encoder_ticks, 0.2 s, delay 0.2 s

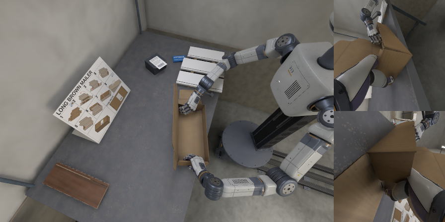R joints 37 30 -49 98 36 -45 -48, 632 -71 22, 72 -9 -68, 13 99 0, 9, tips 16 36 123, 21 59 124, 4 61 125, -12 59 122, -27 60 109. L joints 39 35 -18 68 88 -80 -109, 643 282 30, 50 -21 -84, 20 97 -12, 12, tips 15 -40 124, 21 -67 125, 4 -66 125, -13 -66 121, -28 -66 109. Torso joints 651. Base. Camera 779 490 982, -4 -50 -86, -100 9 0
2470,2389,1486,3166,2461,1540,1503,9,16,36,123,21,59,124,4,61,125,-12,59,122,-27,60,109,2492,2447,1842,2821,3053,1140,805,12,15,-40,124,21,-67,125,4,-66,125,-13,-66,121,-28,-66,109,651,0,0,2048

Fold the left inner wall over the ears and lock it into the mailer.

2495,2390,1486,3171,2509,1485,1516,12,16,34,124,21,60,125,4,62,125,-13,56,122,-27,59,109,2490,2448,1844,2821,3054,1141,802,0,14,-44,123,21,-65,125,5,-64,124,-13,-65,121,-28,-66,109,651,0,0,2048
